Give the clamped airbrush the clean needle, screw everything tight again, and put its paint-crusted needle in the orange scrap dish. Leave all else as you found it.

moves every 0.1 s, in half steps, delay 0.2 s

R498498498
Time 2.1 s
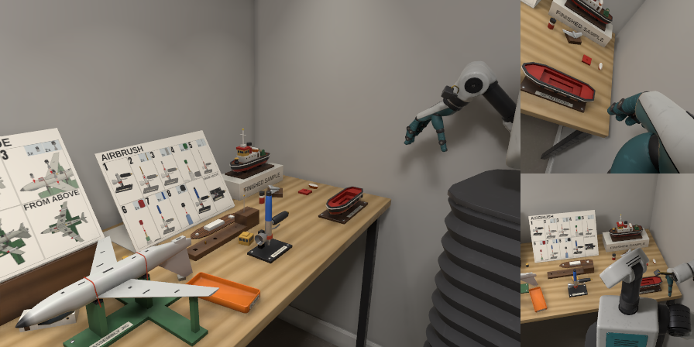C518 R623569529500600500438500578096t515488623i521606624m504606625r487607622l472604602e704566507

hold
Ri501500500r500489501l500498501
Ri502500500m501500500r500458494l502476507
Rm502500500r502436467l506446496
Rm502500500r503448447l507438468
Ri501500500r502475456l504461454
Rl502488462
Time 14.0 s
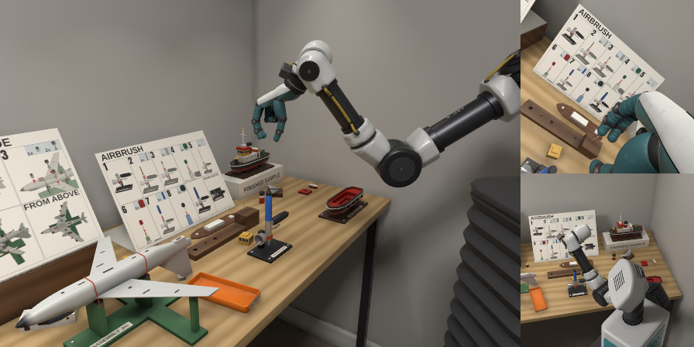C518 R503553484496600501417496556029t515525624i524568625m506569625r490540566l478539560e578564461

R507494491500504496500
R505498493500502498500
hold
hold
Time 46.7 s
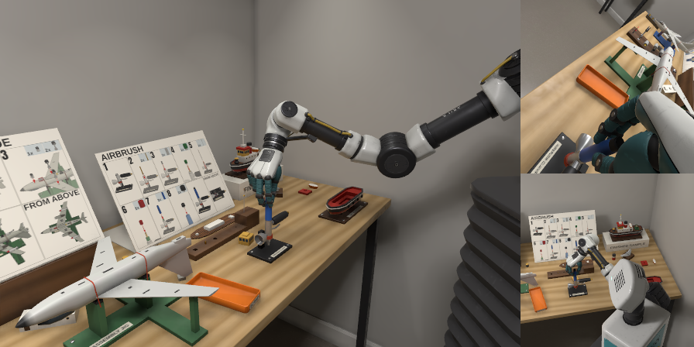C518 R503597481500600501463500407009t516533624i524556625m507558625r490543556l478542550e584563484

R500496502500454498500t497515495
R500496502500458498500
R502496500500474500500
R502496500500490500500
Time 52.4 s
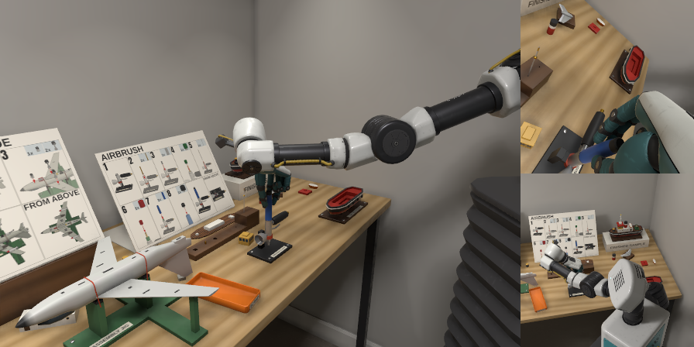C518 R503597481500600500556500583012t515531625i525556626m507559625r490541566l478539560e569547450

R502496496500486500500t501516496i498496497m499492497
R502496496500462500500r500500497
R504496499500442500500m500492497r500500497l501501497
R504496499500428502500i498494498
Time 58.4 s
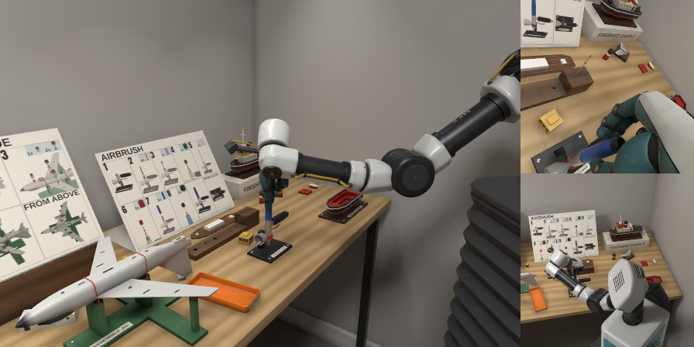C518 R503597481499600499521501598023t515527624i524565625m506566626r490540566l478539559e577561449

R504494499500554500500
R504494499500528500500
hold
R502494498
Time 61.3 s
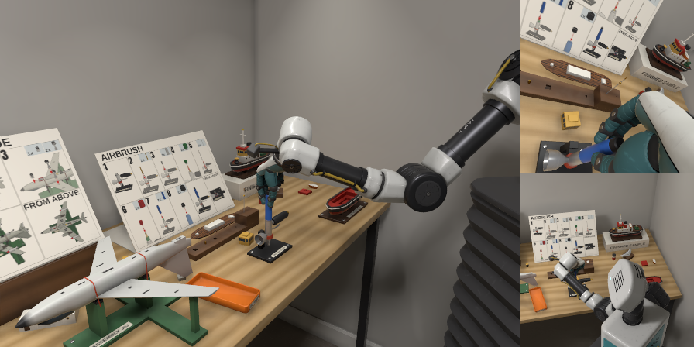C518 R503597481501600500437501577008t517533625i524556625m506558626r490541557l478541552e594579455

R502496500500388500500
R502496500500386500500
R502496500498388500500
R502496502498388500500
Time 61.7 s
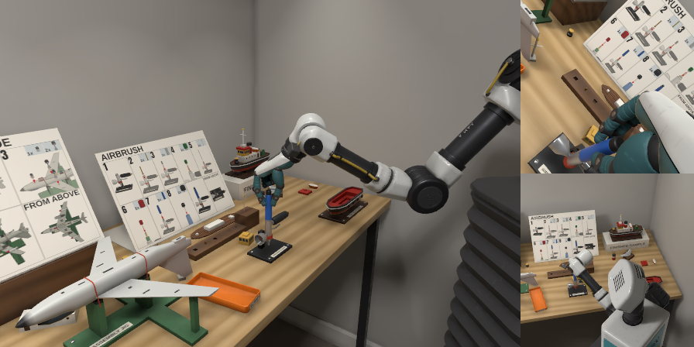C518 R503597481501600500402500521008t517534624i524556625m506558626r490543556l478542551e598582467

R502496502498388500500
R502496502498388500500
R502496502498390500500
R502496502498394498500
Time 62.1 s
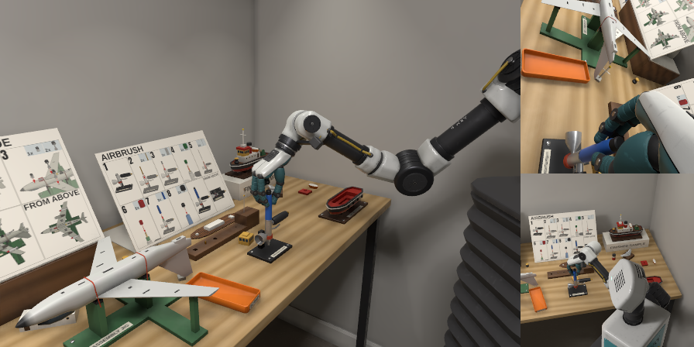C518 R503597481500600501416500446008t516534624i524556625m506558626r490543556l478542551e596575483

R500496502498408498500t497518494
R500496502500428498500
R500496500500446500500
R500496500500452500500
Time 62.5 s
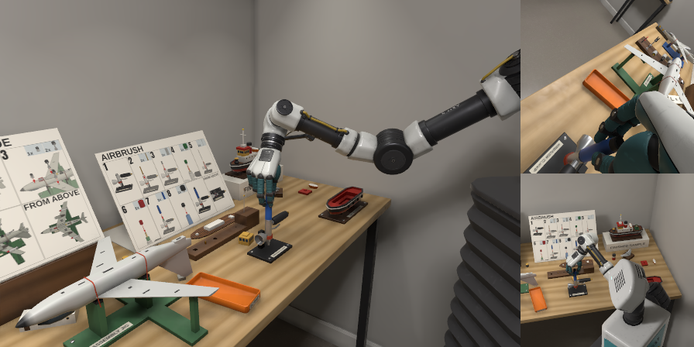C518 R503597481500600500472500404008t517534624i524557625m506558626r490543556l478542551e582561484

R500496500500454498500
R502496500500468498500
hold
R502496500500496500500t496516494
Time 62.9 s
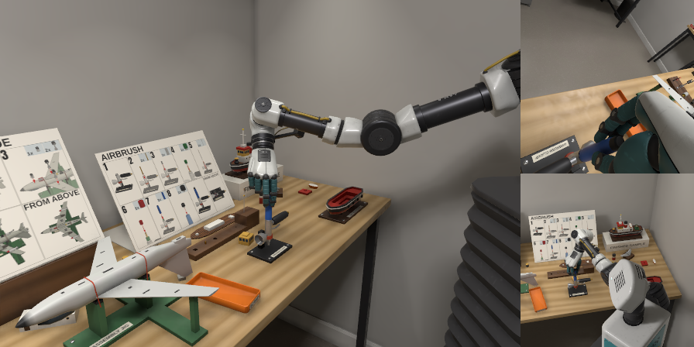C518 R503597481500600500510500401008t516534624i524557625m506558626r490543556l478542551e570544478

hold
hold
R500496498
hold
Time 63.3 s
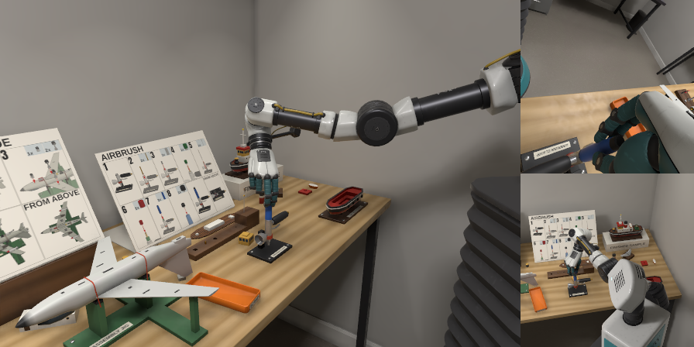C518 R503597481499600499514499401008t515535624i524557625m506559626r490543556l478542551e570543478

hold
Rt498510497i499495498m500493497
R500496498502500498500t500502500i500499500m500499500
R500496498502498498500t500498500i500502500m500502500
Rt500496500i500503500m500504500
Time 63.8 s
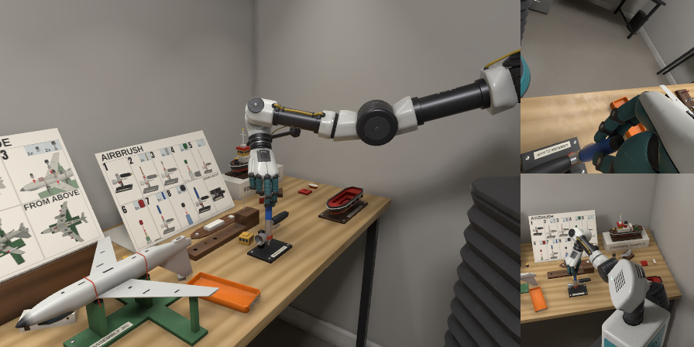C518 R503597481500600500515500401009t516534624i524558626m506559626r490543556l478542551e569542478

R502496498500498500500t499493499i500507499m500507499r500499501l500499501
R504496499500500500500t499494500i500507499m500507499r500499502l501497503
R504496497500514500500t500497500i499506499m500503499r500498506l501497504
R506496497500528500500i499502500r500499504l500499504
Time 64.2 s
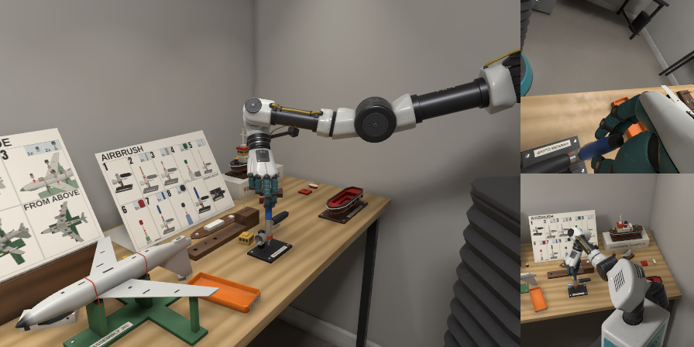C518 R502597481500600500516500401022t515528624i525564625m506566626r490543557l478541552e568541477

R506496497500536500500t500501500r500498507l500500503
R506494499500538500500i500499501m500499500
R504496499500540500500r500499504l501500502
R502496496500546500500i500499500
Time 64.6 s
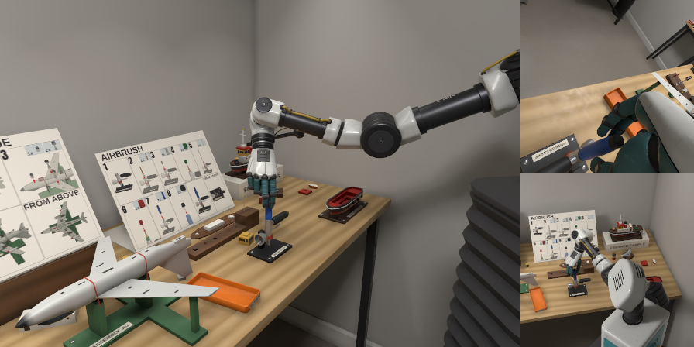C518 R503597481500600501494500400023t515528624i524567625m506566625r490540564l478540556e576554481

R502496498500566500500r500500501l500500502
R502496498498586500500l500500502
R504498499498602500500
R504496497500608500500
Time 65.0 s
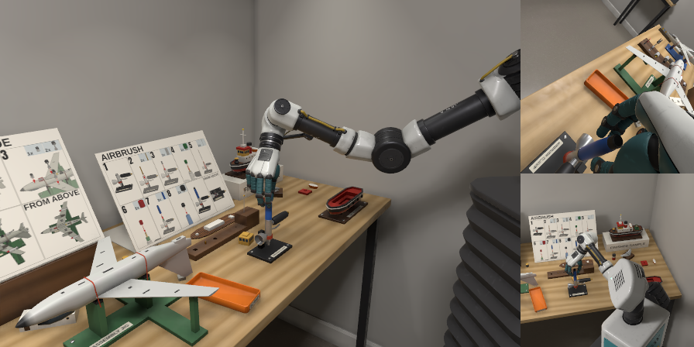C518 R503597481500600501460501408022t515528624i524565625m506566625r490540566l478540558e583562484

R502496496500612502500l500499501
R500496496500614502500
R500498496500614500500
R500498496500612500500
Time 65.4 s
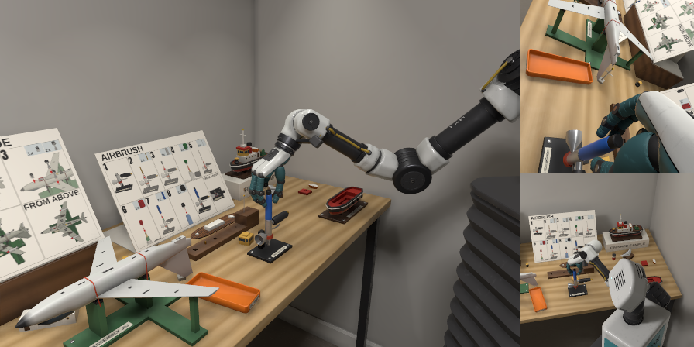C518 R503597481500600500408500460022t515528624i524565625m506566625r490540566l478539559e596576483

R502498496502614498500
R502498498502616498500
R500496498502614498500
R500498496502612498500
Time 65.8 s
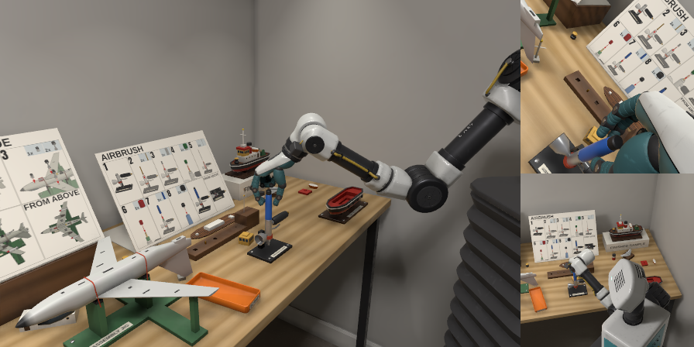C518 R503597481500600499407500536022t515528624i524565625m506566625r490540566l478539560e598582466

R500496496502612498500
R502496496502614498500
R502496496502614498500
R502496496500612498500
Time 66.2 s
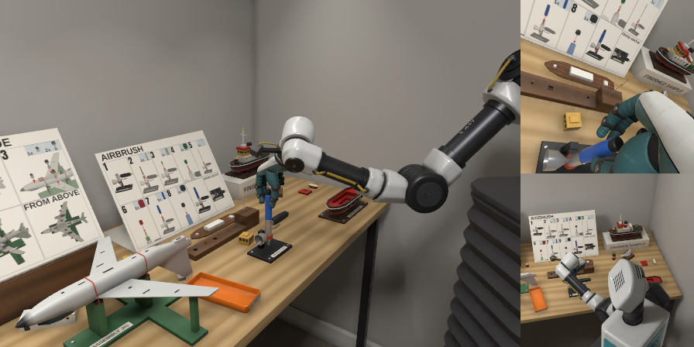C518 R503597481499600499459501591022t515528624i524565625m506566625r490540566l478539560e591577452

R502494498500600498500
R502494498500582498500
R502494498500572498500
R504494499500552500500
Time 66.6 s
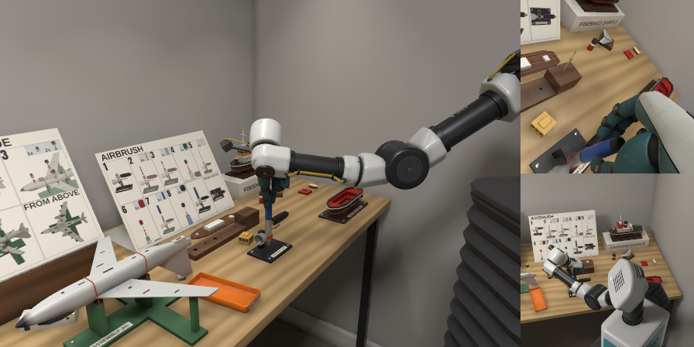C518 R503597481500600500529500596022t515528624i524565625m506566625r490540566l478539560e577561449

R504492499500526500500
hold
hold
hold
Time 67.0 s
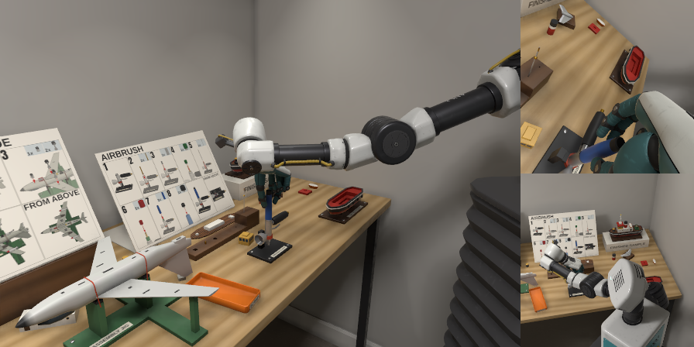C518 R503597481500600500556500583022t515528624i524565625m506566625r490540566l478539560e568547450

Rt500505500i500496500m500495500
hold
Ri500496500m500495500
Ri500495500m500495500
Rt500499500m500495500
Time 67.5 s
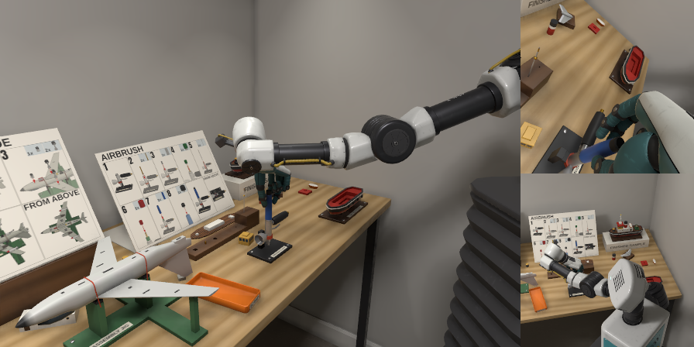C518 R503597481500600500556500583015t515531624i524562625m506561625r490540566l478539560e568547450

Ri500495500m500499500
R504498499i500495500m500501499
Ri500495500
Rt500504499i499499499m500497499
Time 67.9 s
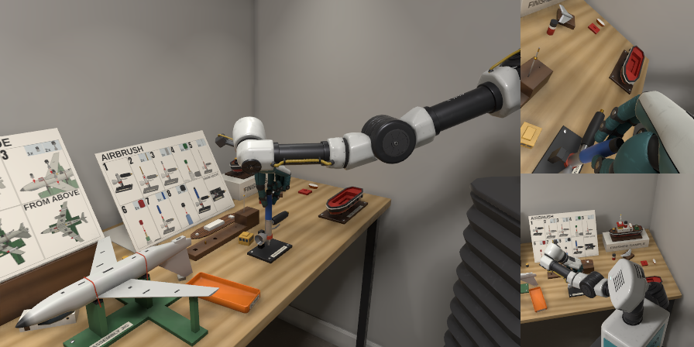C518 R503597481500600500556500583013t515530625i524557626m506559626r490540566l478539560e569547450

Rt501510497i499497498m500494498r500501498l501501498
R502496496500494500500m500495499r500500497
R502496496500472500500l501501497
R502496498500448500500t501510497i499495498m500495498r500500497
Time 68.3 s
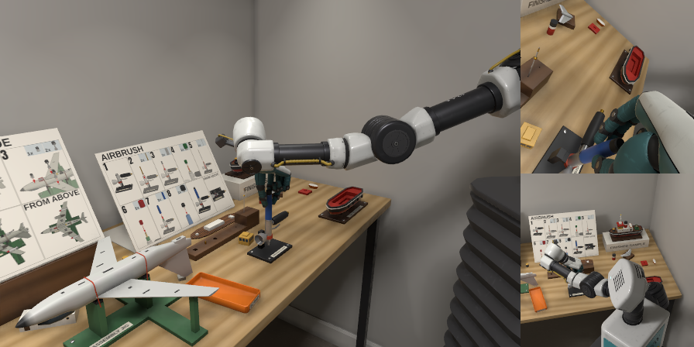C518 R503597481500600500556500583010t515532624i524556625m506558625r490540565l479539559e569548450

R504496499500434500500t500511497m499493497r500500497l500500498
R502496498500418502500t500513497i498494498l500500498
R502496498500402502500t500514496i498493498m499492497r499500497l500500498
R504496499502392500500t500516495m500491496l500501498
